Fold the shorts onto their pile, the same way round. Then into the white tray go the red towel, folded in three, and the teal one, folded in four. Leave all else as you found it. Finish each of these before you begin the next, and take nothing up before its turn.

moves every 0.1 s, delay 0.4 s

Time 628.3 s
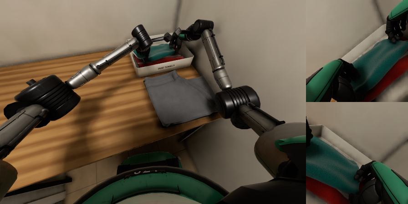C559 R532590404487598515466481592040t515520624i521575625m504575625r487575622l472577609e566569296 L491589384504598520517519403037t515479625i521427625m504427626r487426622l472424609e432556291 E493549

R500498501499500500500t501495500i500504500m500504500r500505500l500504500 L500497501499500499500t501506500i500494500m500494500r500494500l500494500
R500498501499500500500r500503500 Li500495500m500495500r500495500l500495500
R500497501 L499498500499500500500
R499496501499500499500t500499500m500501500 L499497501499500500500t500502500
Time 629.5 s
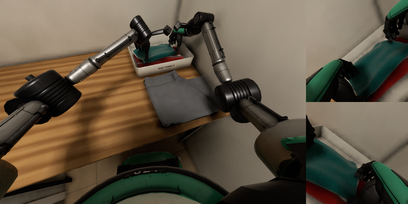C559 R532586405489599510465486593057t515511624i521582625m504583625r487583622l472585609e564564299 L491586385505599515516514402057t515489625i521417625m504417626r487417622l472414610e434553292 E493549

R499492501497500499500 L500491501498500499500
R499493501497500499500 L500492501498500500500
R500495500 L500496500498500500500
L500498500
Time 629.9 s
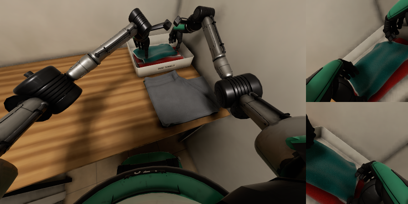C559 R532584406490599507465490593057t515511624i521582625m504583625r487583622l472585609e563561301 L490583386506599511517510402057t515489625i521417625m504417626r487417622l472414610e435551293 E493549

hold
hold
R500501500
R500502499499500499500
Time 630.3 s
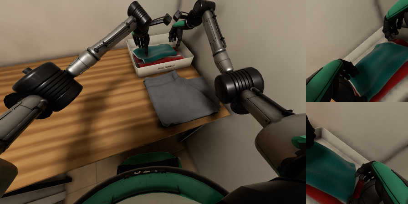C559 R531582406491600503464494593057t515511624i521582625m504583625r487583622l472585609e562557303 L490581386506600508517507402057t515489625i521417625m504417626r487417622l472414610e436549294 E493549

R499503498498499499500
R499503498497499499500
R499505497497500499500
R499506497497500499500
R499506498497500499500
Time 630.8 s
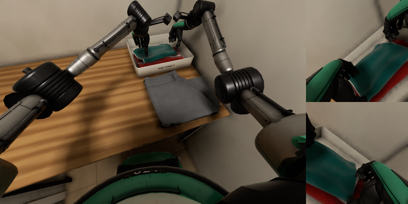C559 R532582406492600503464495593057t515511624i521582625m504583625r487583622l472585609e562557303 L490581386506599508517507402057t515489625i521417625m504417626r487417622l472414610e436549294 E493549

R499505499497499499500
R499506499498499499500
R499506499498500499500
R499507500
